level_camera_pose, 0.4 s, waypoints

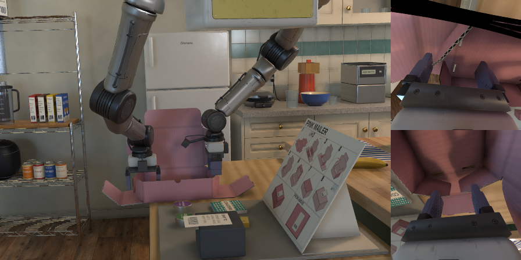R 55 423 1624, 0 100 2, -10 -2 99, 61. L -194 464 1597, 0 100 0, 99 0 10, 90. Base. Camera 506, -1 17 99, 100 3 0
R514606656500600502490498599061 L452616649500600500599500510090 B500500500

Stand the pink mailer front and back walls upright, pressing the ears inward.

R514607655500600503490497600062 L452617649500600500600500509050
